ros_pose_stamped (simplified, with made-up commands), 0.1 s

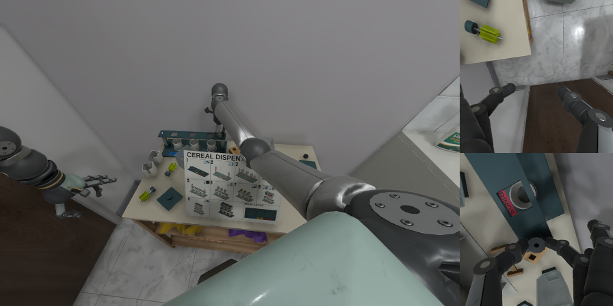R 739 -267 150, 0 0 -100, 66 -75 0, 21, tips 0 -20 145, 23 79 145, 0 19 146, -23 81 144. L 554 333 174, 0 0 -100, -74 68 0, 60, tips 0 40 145, 23 -103 129, 0 -38 147, -23 -102 129. Base. Head -25 48. Camera 128 -32 710, 60 -28 -75, -42 -91 0
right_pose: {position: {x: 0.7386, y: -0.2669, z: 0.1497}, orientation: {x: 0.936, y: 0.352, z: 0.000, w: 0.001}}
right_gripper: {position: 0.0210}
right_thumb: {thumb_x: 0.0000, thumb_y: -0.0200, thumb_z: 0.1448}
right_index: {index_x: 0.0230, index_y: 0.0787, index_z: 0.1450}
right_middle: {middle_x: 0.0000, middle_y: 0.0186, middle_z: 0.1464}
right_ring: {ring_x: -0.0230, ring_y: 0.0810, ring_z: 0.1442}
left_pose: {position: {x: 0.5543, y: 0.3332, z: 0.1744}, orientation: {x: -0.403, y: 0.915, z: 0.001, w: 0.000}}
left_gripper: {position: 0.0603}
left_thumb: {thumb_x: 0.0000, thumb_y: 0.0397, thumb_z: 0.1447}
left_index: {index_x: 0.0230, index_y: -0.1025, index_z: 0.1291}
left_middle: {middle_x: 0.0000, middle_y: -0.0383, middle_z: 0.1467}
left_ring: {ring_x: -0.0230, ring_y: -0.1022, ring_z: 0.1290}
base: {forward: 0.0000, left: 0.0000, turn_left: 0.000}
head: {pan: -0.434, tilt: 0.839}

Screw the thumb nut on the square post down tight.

right_pose: {position: {x: 0.7381, y: -0.2662, z: 0.1497}, orientation: {x: 0.939, y: 0.343, z: 0.000, w: 0.001}}
right_gripper: {position: 0.0065}
right_thumb: {thumb_x: 0.0000, thumb_y: -0.0097, thumb_z: 0.1414}
right_index: {index_x: 0.0230, index_y: 0.0783, index_z: 0.1452}
right_middle: {middle_x: 0.0000, middle_y: 0.0026, middle_z: 0.1408}
right_ring: {ring_x: -0.0230, ring_y: 0.0807, ring_z: 0.1443}
left_pose: {position: {x: 0.5540, y: 0.3332, z: 0.1746}, orientation: {x: -0.403, y: 0.915, z: 0.002, w: 0.001}}
left_gripper: {position: 0.0614}
left_thumb: {thumb_x: 0.0000, thumb_y: 0.0401, thumb_z: 0.1447}
left_index: {index_x: 0.0230, index_y: -0.1017, index_z: 0.1299}
left_middle: {middle_x: 0.0000, middle_y: -0.0386, middle_z: 0.1467}
head: {pan: -0.431, tilt: 0.839}
